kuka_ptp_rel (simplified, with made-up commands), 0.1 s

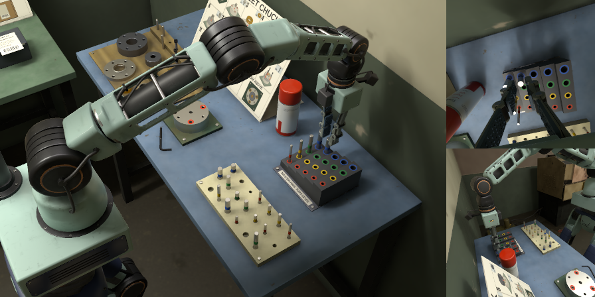R joints 13 61 22 61 -22 61 9, 680 -24 89, 1 1 -100, 0 -100 -1, 22. Torso joints 399. Base. Camera -52 -704 1080, 35 58 -74, 85 -52 -1

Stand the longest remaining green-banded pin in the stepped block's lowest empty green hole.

PTP_REL {A1 0.84, A2 -2.32, A3 0.19, A4 2.48, A5 0.39, A6 -0.09, A7 -0.11}
